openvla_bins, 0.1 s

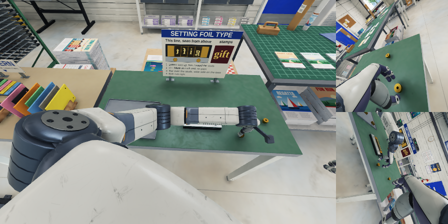R 524 214 388, 34 33 88, -41 -79 45, 96, tips 15 -12 123, 21 106 124, 4 106 125, -13 107 122, -28 104 102. L 378 99 670, 0 59 81, -85 42 -31, 43, tips 15 -18 124, 24 -76 125, 6 -76 125, -10 -41 66, -22 -39 59. Base. Head 37 54. Camera 649, 0 -59 -81

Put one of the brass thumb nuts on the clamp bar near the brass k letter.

128 128 128 128 128 128 255 128 128 128 128 128 128 128 128 128 128 128 128 128 128 128 128 131 133 128 127 127 115 128 128 128 128 128 128 128 128 128 128 128 128 128 128 128 128 128 128 128 128
